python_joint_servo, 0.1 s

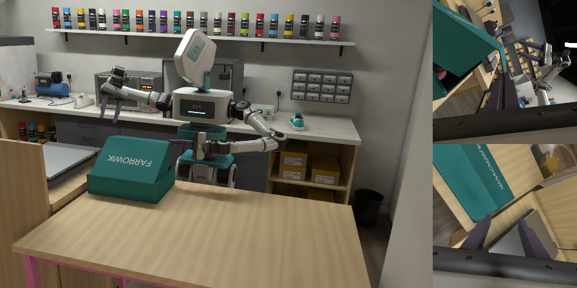R joints 141 77 -107 115 -84 82 -16, 478 -345 304, 60 10 -79, 68 -59 44, 59. L joints 62 49 -72 105 -20 35 -10, 451 -22 212, 5 -100 -1, -20 -1 98, 2. Torso joints 330. Base. Camera 1939 621 747, -91 -26 -32, -28 96 4
right.servo_j([2.457, 1.344, -1.869, 2.015, -1.470, 1.427, -0.278])
right.gripper.move(0.059)
left.servo_j([1.076, 0.862, -1.260, 1.837, -0.348, 0.602, -0.177])
left.gripper.move(0.002)
torso.move(0.330)
base.move(0.000, 0.000, 0.000)

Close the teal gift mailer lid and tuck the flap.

right.servo_j([2.492, 1.290, -1.912, 2.015, -1.443, 1.426, -0.327])
right.gripper.move(0.061)
left.servo_j([1.022, 0.850, -1.221, 1.829, -0.384, 0.612, -0.306])
left.gripper.move(0.003)
